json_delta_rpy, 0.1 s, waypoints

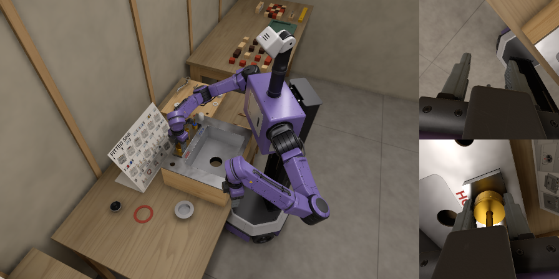R 513 -4 210, 0 0 -100, 71 -70 0, 42. L 340 399 327, 0 0 -100, 0 -100 0, 51. Base. Camera 540 917 1323, -13 -64 -76, -98 20 0

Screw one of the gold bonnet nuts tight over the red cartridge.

{"right": {"position": {"x": 0.1, "y": -0.5, "z": 0.7}, "rotation": {"roll": 0.1, "pitch": -0.4, "yaw": -0.5}, "grip": 0.58}, "left": {"position": {"x": -0.2, "y": -0.3, "z": 0.2}, "rotation": {"roll": 0.0, "pitch": 0.1, "yaw": 0.0}}}
